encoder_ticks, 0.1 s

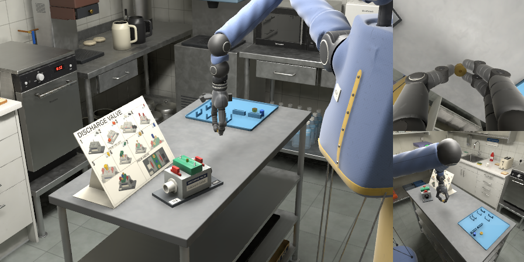R joints -1 108 -23 129 -61 -1 -145, 429 -597 112, -1 -1 -100, 1 -100 1, 14, tips 0 -18 175, 15 18 177, -15 18 177. Torso joints 821. Base. Camera 776 1456 1025, -11 -91 -40, -99 13 -2
2037,3273,1790,3517,1349,2038,399,14,0,-18,175,15,18,177,-15,18,177,821,0,0,2048

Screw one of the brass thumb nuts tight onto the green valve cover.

1992,3243,1877,3521,1302,2036,415,0,0,-7,170,15,8,173,-15,8,174,821,0,0,2048
